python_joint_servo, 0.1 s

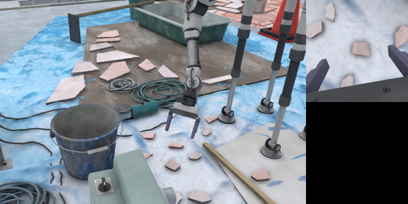R joints -111 -54 27 85 -34 -19 -87, 559 21 159, 48 36 -80, 59 -81 -1, 110. Torso joints 391. Camera 1178 951 917, -40 -78 -48, -90 44 3
arm.servo_j([-1.944, -0.934, 0.466, 1.492, -0.589, -0.334, -1.518])
arm.gripper.move(0.110)
torso.move(0.391)

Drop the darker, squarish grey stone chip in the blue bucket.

arm.servo_j([-1.946, -0.943, 0.464, 1.504, -0.582, -0.341, -1.519])
torso.move(0.365)
